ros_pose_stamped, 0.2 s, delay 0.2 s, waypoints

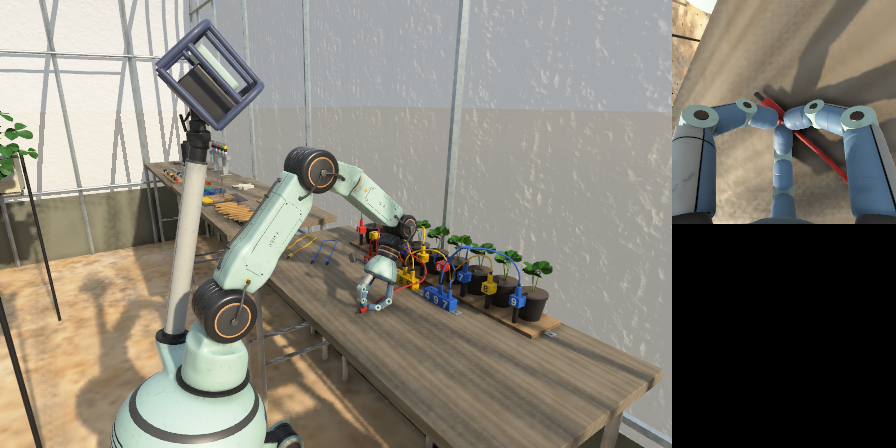R 359 -17 7, -56 -14 -82, 79 20 -58, 7, tips 0 -15 133, 9 4 133, -9 4 134. Base. Camera -232 -827 561, 50 81 -30, 85 -52 -1
pose: {position: {x: 0.3592, y: -0.0167, z: 0.0068}, orientation: {x: -0.585, y: -0.752, z: 0.238, w: 0.187}}
gripper: {position: 0.0072}
thumb: {thumb_x: 0.0000, thumb_y: -0.0147, thumb_z: 0.1327}
index: {index_x: 0.0090, index_y: 0.0037, index_z: 0.1334}
middle: {middle_x: -0.0094, middle_y: 0.0043, middle_z: 0.1336}
base: {forward: 0.0000, left: 0.0000, turn_left: 0.000}

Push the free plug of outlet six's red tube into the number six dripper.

pose: {position: {x: 0.3587, y: -0.0172, z: 0.0271}, orientation: {x: -0.581, y: -0.755, z: 0.239, w: 0.187}}
gripper: {position: 0.0000}
thumb: {thumb_x: 0.0000, thumb_y: -0.0088, thumb_z: 0.1293}
index: {index_x: 0.0022, index_y: 0.0012, index_z: 0.1278}
middle: {middle_x: -0.0033, middle_y: 0.0013, middle_z: 0.1279}
base: {forward: 0.0001, left: -0.0001, turn_left: 0.000}
